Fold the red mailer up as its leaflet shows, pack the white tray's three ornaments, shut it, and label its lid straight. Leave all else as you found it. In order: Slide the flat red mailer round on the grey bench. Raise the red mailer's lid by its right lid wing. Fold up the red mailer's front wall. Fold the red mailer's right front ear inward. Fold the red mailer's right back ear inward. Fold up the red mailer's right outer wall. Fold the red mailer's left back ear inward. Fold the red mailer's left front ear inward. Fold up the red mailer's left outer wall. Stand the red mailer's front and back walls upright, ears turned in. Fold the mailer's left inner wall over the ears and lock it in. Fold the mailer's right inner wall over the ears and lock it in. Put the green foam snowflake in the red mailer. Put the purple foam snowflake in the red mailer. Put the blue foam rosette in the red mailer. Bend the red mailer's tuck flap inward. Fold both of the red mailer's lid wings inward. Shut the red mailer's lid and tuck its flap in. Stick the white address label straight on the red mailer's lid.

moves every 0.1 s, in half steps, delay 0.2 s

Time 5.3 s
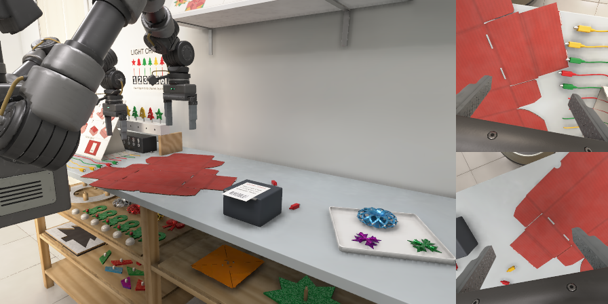C512 R463531484500600500428500569110e455441418 L390550541500600500428500569110e330471549

hold
B500500503
B500500509
B500500519
B500500529
R496500502 L496500502 B500500539
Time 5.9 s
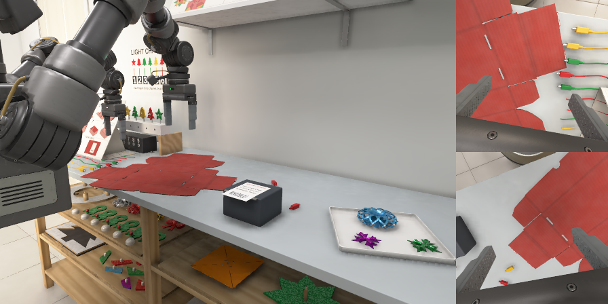C512 R462531486500600500427500568110e454441419 L388550541500600500427500568110e328471548

B500500547
B500500556
R498498501 L497500499 B500500563
B500500569
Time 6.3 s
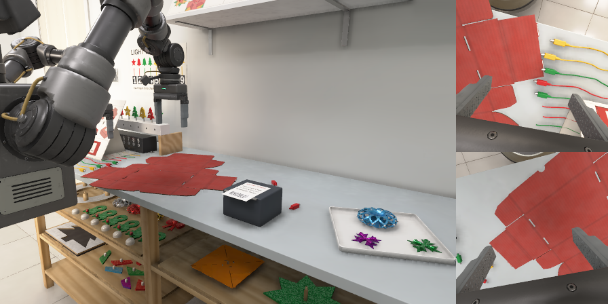C512 R451531497500600500419500559110e453441429 L372550544500600500419500559110e314471544

B500500573
B500500578
R500500500 B500500582
B500500584
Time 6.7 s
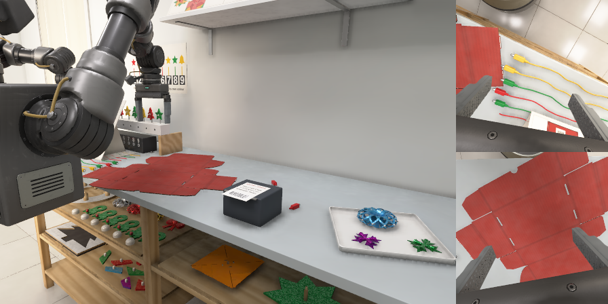C512 R432531514500600500409500541110e447441446 L344550543500600500409500541110e288471532

B500500585
B500500585
L499498498 B500500582
B500500580
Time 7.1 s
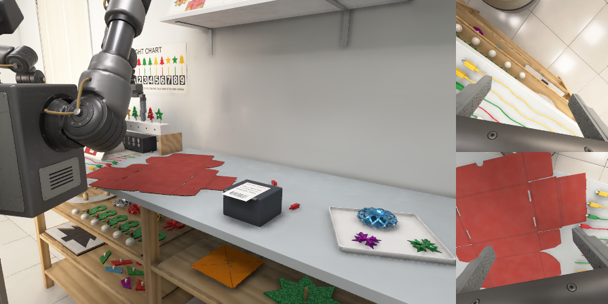C512 R404531528500600500402500518110e436441466 L312550535500600500402500518110e261471511

B500500577
B500500572
B500500565
B500500558
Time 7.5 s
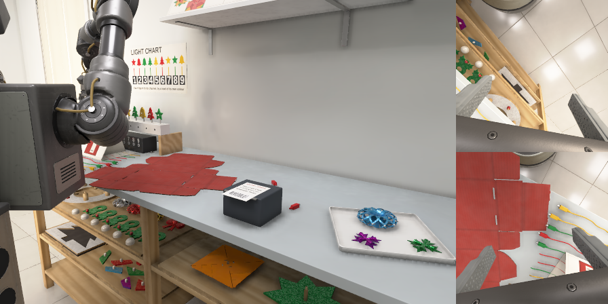C512 R375531535500600500400500495110e420441482 L284550520500600500400500494110e240471485

L503500501 B500500551
L503500501 B500500543
R503500501 B500500534
B500500524
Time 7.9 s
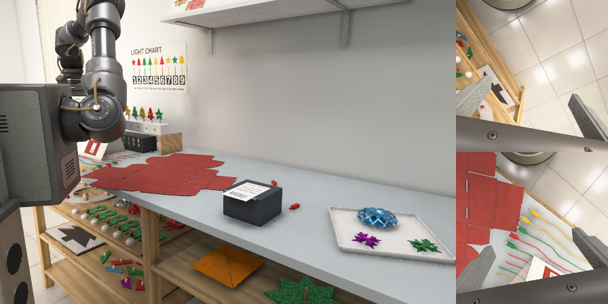C512 R355531535500600500402500478110e407441491 L267550506500600500402500478110e228471462

R504500500 L503500501 B500500514
R504500500 L504498503 B498500506
B489500501
B474500499
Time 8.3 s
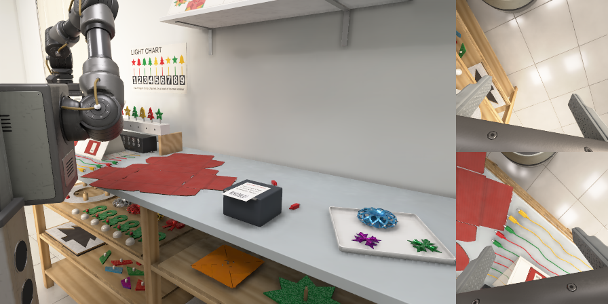C512 R347531535500600500404500472110e400441495 L262550500500600500404500472110e225471452

B458500499
B448500500
L503496492 B444500500
B447500500
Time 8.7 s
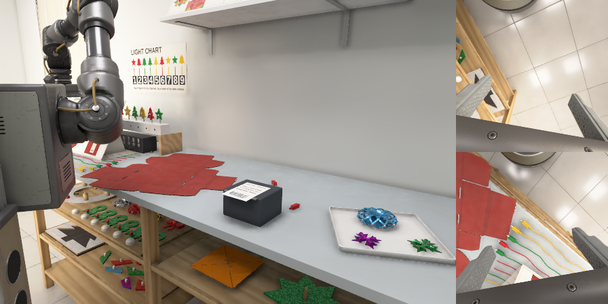C512 R351532524500600500404500472110e403441486 L265550489500600499404500472110e228471443

B454500500
B467500500
B483500499
B496500496
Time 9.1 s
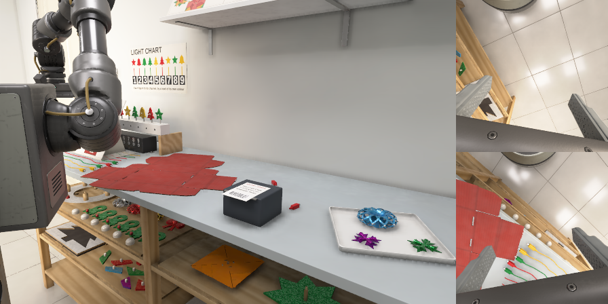C512 R357531502500600500404500472110e409441465 L271550468500600500404500472110e234471422

B501500487
B501500475
L503498501 B500500463
R506496495 L505496497 B500500452
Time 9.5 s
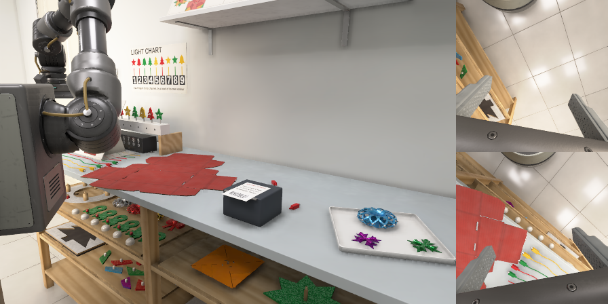C512 R360531501500600500403500474110e412441460 L273550469500600500403500474110e235471420

L504498500 B500500443
R504502503 B500500436
B500500430
B500500424
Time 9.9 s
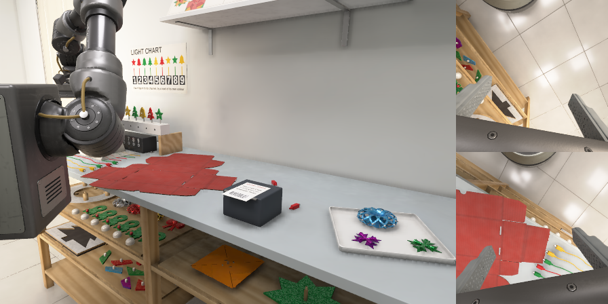C512 R376531501500600500401500486110e423441454 L286550480500600500401500486110e243471437

B500500419
L504498498 B500500418
B500500418
B500500420
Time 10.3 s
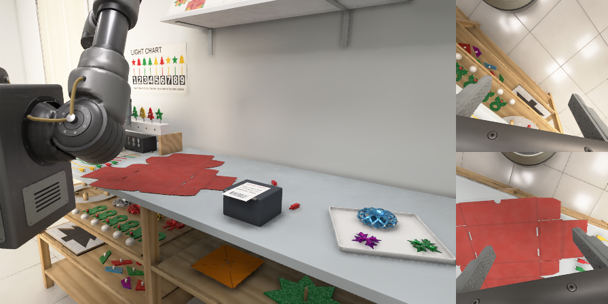C512 R407531496500600500401500511110e438441441 L315550497500600500401500511110e259471464

B500500423
B500500427
L500500500 B500500435
L498500501 B500500442
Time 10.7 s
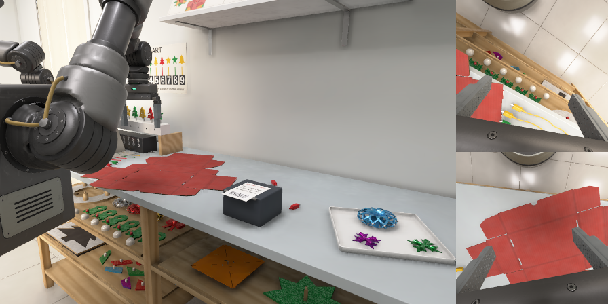C512 R434531485500600500406500534110e452441423 L344550507500600500406500534110e283471487

B500500452
B500500462
R498498501 L497500499 B500500472
B500500484
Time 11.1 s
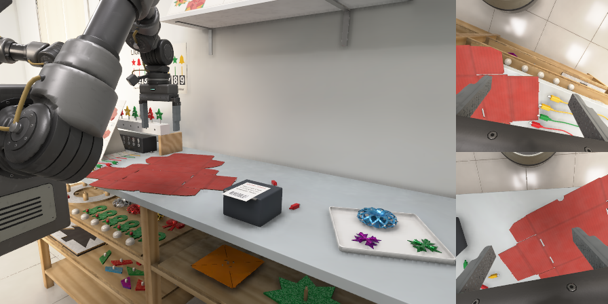C512 R450531473500600500412500548110e459441408 L366550510500600500412500548110e304471501

R496500502 L496500500
hold
hold
hold
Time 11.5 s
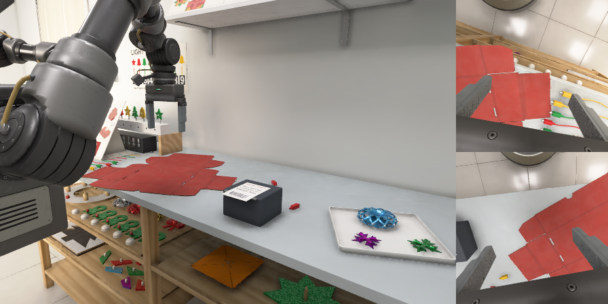C512 R454531470500600500414500552110e461441404 L371550510500600500414500552110e311471504

hold
hold
R500492500e500492500 L500492500e500492500
R500478500e500478500 L500478500e500478500
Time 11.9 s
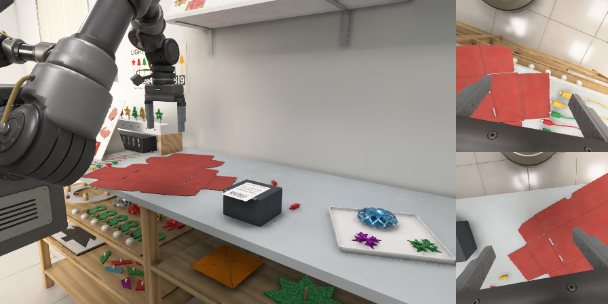C512 R454531470500600500414500552110e460441404 L371550510500600500414500552110e310471504

R500460500e499462498 L500460500e500462500
R499448498e499454498 L499448498e499454498
R499444498e498452496 L499444498e499450498
R500452500e499454498 L500452500e499454498
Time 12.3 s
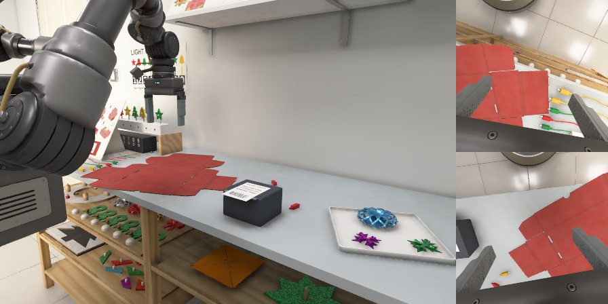C512 R454527470500600500414500552110e460437404 L371545510500600500414500552110e310467504

R500454500e498456501 L501454502e502454499
R500464500e501460502 L500464500e501460502
R500476500e504466504 L500476500e502470504
hold
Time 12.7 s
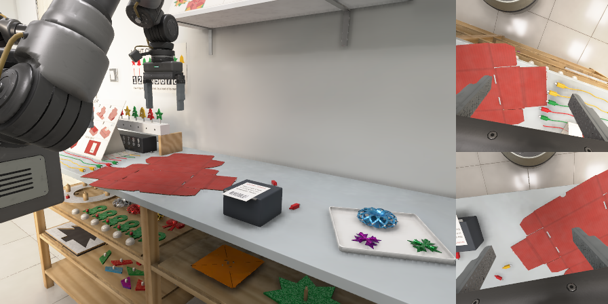C512 R454515470500600500414500552110e460427403 L370534510500600500414500552110e310457504

hold
hold
hold
hold
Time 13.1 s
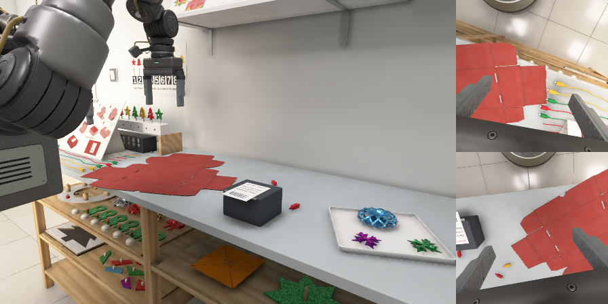C512 R454513470500600500414500552110e460423404 L370532510500600500414500552110e310453504

R501500502
R501502511503506501500
R503504528505518502500
R506504548508530503500
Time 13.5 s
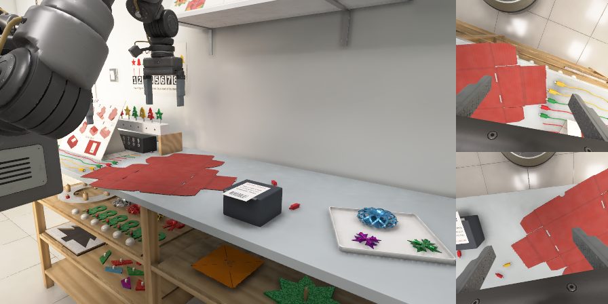C512 R454513470500600500415500552110e460423404 L370532510500600500414500552110e310453504

R509508567512544505500
R514514582515556508500
R518518596519568511500
R524522604519580515500
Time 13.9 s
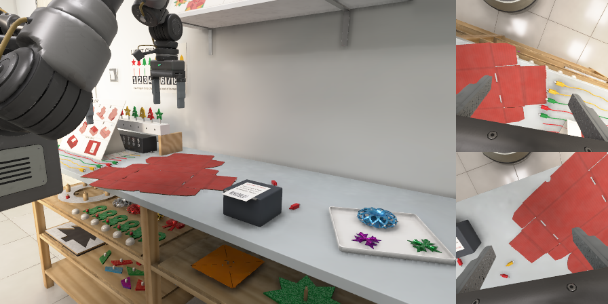C512 R455514482498600507431493572110e462427409 L370532510500600500414500552110e310453504

R533528608519590520500
R542536608518598522500
R553544603517604525500
R561554592514608529500
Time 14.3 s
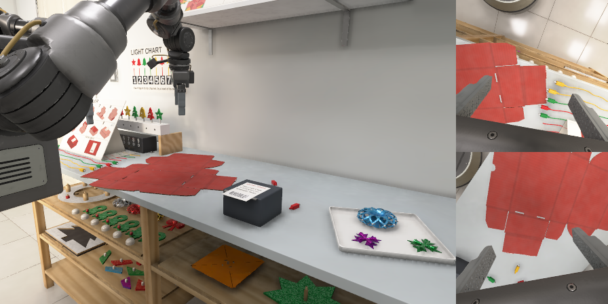C512 R461520503495598522484478596110e468439420 L370532510500600500414500552110e310453504

R570562579512610530500
R577570565511612530500
R578576546508608530500
R580582527505604529500
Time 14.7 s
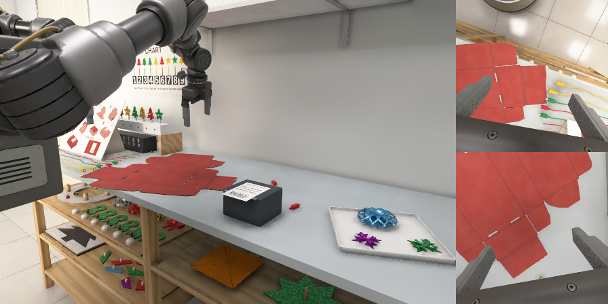C512 R472529520496595532552474582110e473457432 L370532510500600500414500552110e310453504

R576580514503594525500
R566576503502584521500
R555568495500572518500
R544556490500556513500
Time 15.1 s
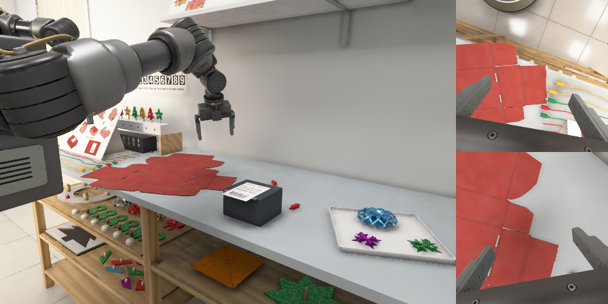C512 R490548527504593536598490516110e476476438 L371532510500600500414500552110e310453504

R532542489500540509500
R521524492500524504500
R508508498501510502500
hold
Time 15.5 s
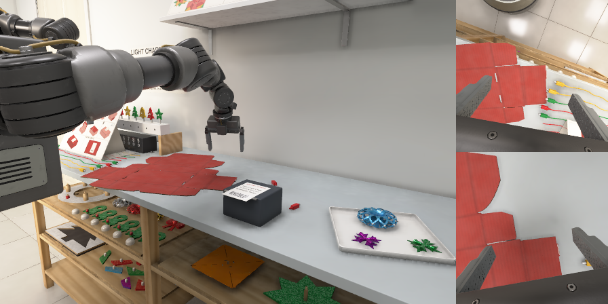C512 R498559525508594533598500479110e477487440 L371532510500600500414500552110e310453504

R499500498
hold
hold
L502500499
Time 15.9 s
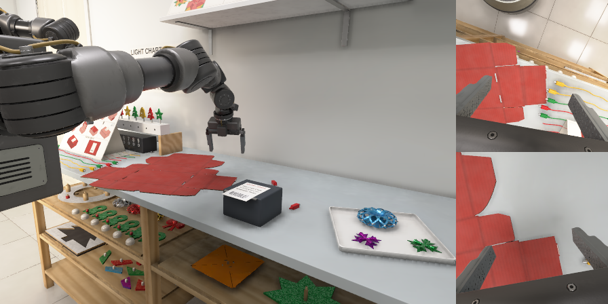C512 R499559524508594534597500476110e478488440 L370532510500600500414500552110e310453504

L503500501500504500500
L504502504500510500500
L505504506500516500500
L509504509499520498500
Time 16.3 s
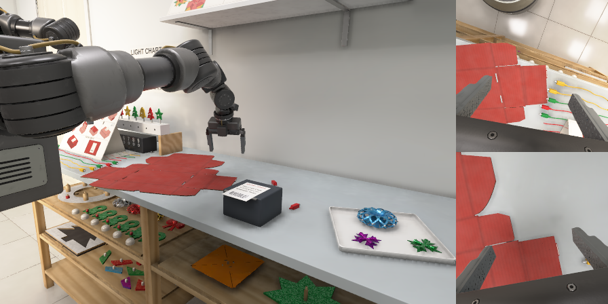C512 R499559524508594534597500476110e478487440 L371532510500600500415500553110e310453504

L511506513499526498500
L512508514499532498500
L515510517499536498500
L516510519499540498500
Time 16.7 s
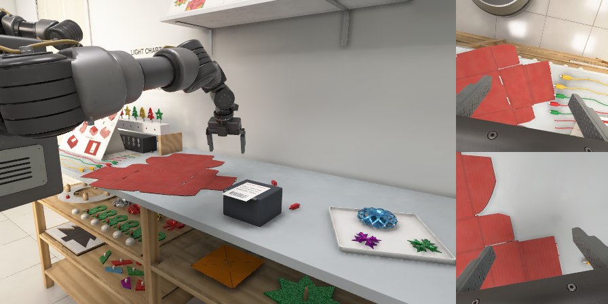C512 R499559524508594534597500476110e478487440 L373533512501600499425501567110e312454505

L518512522501546497500
L517514525501550497500
L518514527502552499500
L519516529502556499500
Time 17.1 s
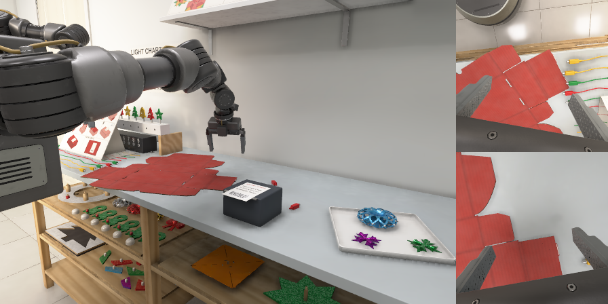C512 R499559524508594534597500476110e478487440 L376535516502600498445502584110e315455506

L519518531501560497500e521516510
R500500500 L519520531503562496500e520522513
L519520533504564498500e521520510
L517522534504566498500e522516509
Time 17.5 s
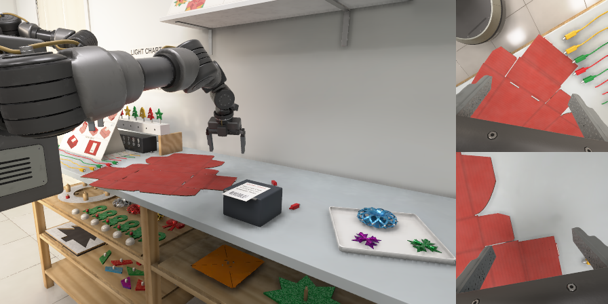C512 R499559524508594534597500476110e478487440 L380539523502600498489502599110e319457508

Re492508506 L517522534504566498500e522518509
L517522534505566497500e522518509
L513524536506568499500e521518507
L511526537506568499500e521518507
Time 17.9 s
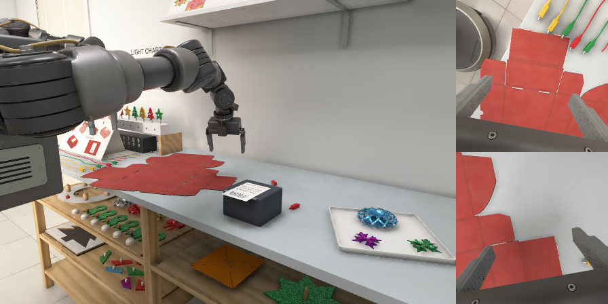C512 R499559525508594534597500476110e478487440 L383543529503600499530500595110e324461510

L513526536504566500500e523520506
L512524534504564500500e523520506
L510522533507562501500e519518506
L507522532507560501500e519518506
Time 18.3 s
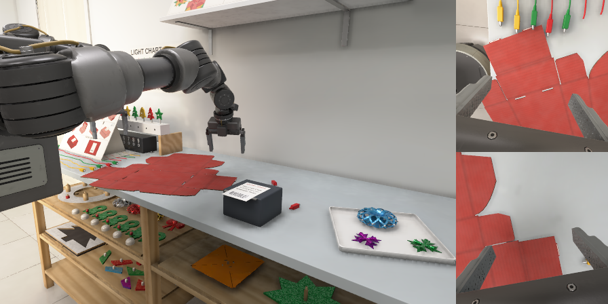C512 R499559525508594534597500476110e478488440 L387549537503600500575497566110e329465512

L506522530505558502500e518518505
L505522529505554502500e518518505
L504520527505550502500e515514504
L504518522505546502500e515514504
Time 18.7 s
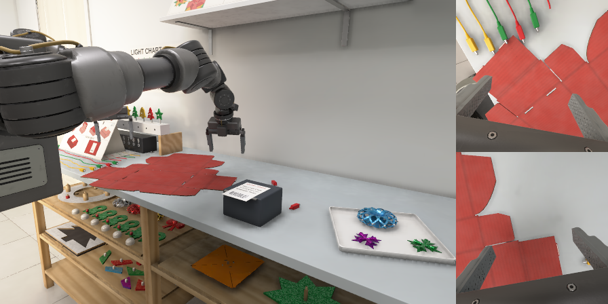C512 R499559524508594534597500476110e478488440 L388554544503600503596496529110e333469513

L503516521505542502500e511514504
L501514520504536503500e513514503
L500512518504532503500e513510503
L500510513504526503500e510508502
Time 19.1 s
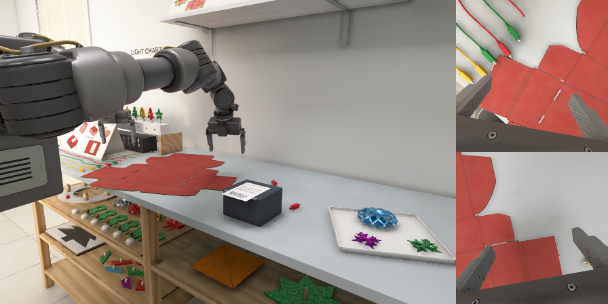C512 R499559524508594534597500476110e478488440 L389558549503600505600498496110e336472513

L503506510504520503500e507506501
L501504506503514501500
L502502504500508500500
L498502501500504500500
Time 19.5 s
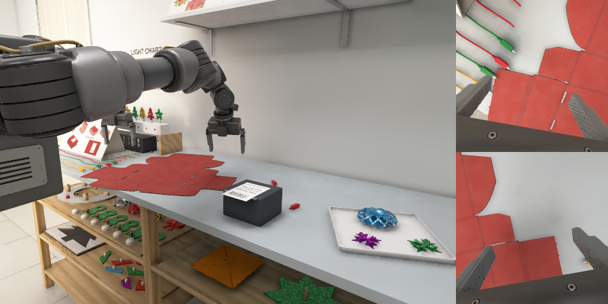C512 R499559525508594534597500476110e478488440 L389559552502600507598500479110e339474514

hold
L500500500
hold
hold
